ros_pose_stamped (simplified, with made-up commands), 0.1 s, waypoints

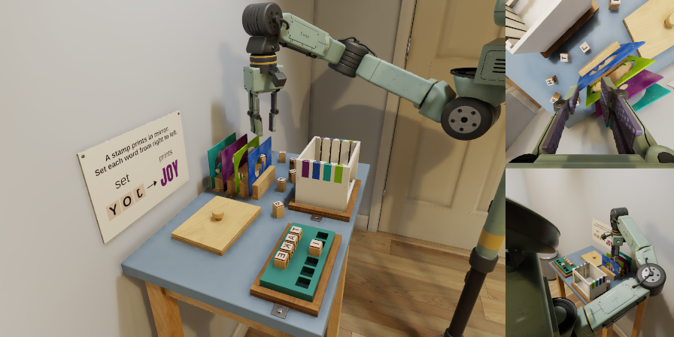R 615 351 163, -1 0 -100, 37 93 0, 33. Base. Camera 118 951 420, 60 -67 -44, -75 -66 -3
pose: {position: {x: 0.6153, y: 0.3513, z: 0.1627}, orientation: {x: -0.189, y: -0.982, z: -0.002, w: 0.003}}
gripper: {position: 0.0334}
base: {forward: 0.0000, left: 0.0000, turn_left: 0.000}

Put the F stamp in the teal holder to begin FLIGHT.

pose: {position: {x: 0.6558, y: 0.3032, z: 0.1635}, orientation: {x: -0.121, y: -0.993, z: -0.001, w: 0.003}}
base: {forward: 0.0001, left: 0.0002, turn_left: 0.000}
